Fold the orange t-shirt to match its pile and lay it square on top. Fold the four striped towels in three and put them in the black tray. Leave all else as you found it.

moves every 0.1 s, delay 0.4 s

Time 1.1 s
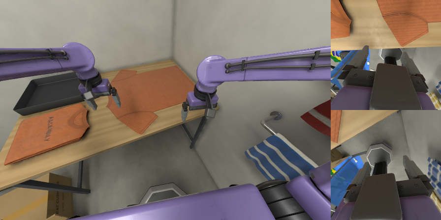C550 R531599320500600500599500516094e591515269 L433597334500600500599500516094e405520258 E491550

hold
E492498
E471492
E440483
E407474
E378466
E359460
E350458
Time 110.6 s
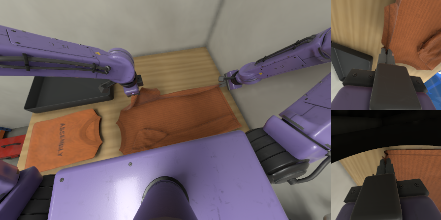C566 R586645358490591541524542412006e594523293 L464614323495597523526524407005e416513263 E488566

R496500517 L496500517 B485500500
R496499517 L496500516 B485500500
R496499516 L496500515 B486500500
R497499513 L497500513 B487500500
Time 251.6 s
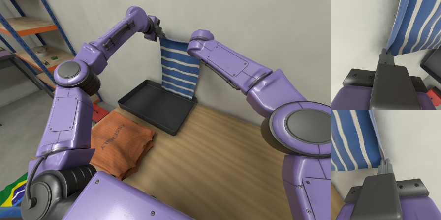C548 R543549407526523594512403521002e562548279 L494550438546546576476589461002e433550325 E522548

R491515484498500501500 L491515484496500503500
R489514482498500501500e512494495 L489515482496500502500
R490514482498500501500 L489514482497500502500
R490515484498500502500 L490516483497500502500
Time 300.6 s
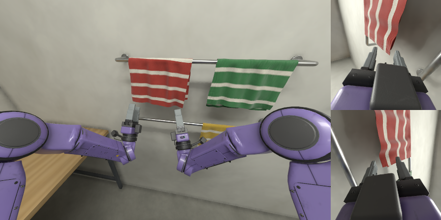C530 R513567361486433573488428431055e561537290 L463564370511426566512567573049e423541290 E500530

R503492509 L503495505e513496498
R502492509 L501494505e512495498
R502491509 L501493504e512494497
R502490507 L500492502e512493495
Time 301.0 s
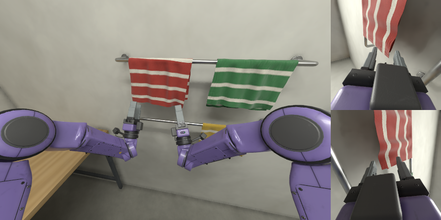C530 R514564365486433573488428431058e559535288 L464562372511426566512567573049e428539290 E500530

R501489505 L500490501e511492494
R500488503 L500489500e508492493
R500488501 L500488499
R500491497 L500491498
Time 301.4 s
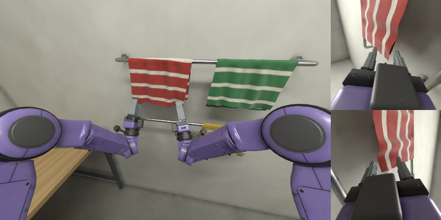C530 R514561368486433573488428432058e558534287 L464560374511426566512567573049e432538289 E500530

R499495493500500500497 L500494497
R498497489 L500497495
R498499488500500501495 L499498494
R498501488 L499499493
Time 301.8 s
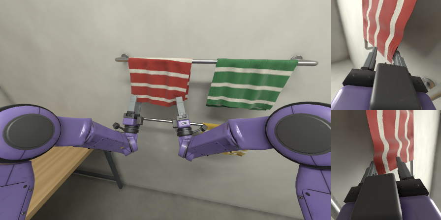C530 R514556369486433573488428432058e557531284 L464556374511426566512567573049e435534286 E500530

R499502490 L499500493
R499502492 L499500495
R499502495 L499500496
hold
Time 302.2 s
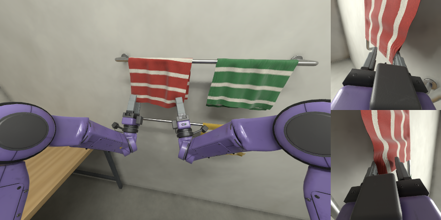C530 R514556365486433573489428432050e558530283 L464555372511426566512567573049e434532285 E500530

R500501499501500499497
hold
R500500500500500500500
hold
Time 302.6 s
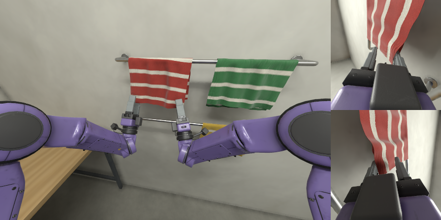C530 R513556362486433573489428432050e559530283 L464555370511426566512567573049e433532284 E500530

hold
hold
hold
R501502502500500500489 L500502502500500500487
